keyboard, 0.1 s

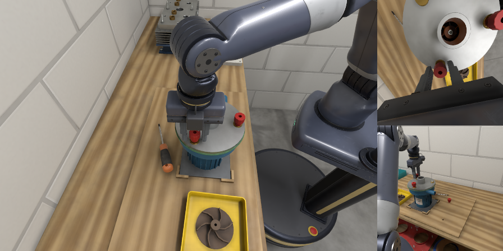R 12 381 272, 0 100 0, 100 0 -4, 35. Base. Camera 596, 0 78 62, 100 0 0

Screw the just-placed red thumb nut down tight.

> q13
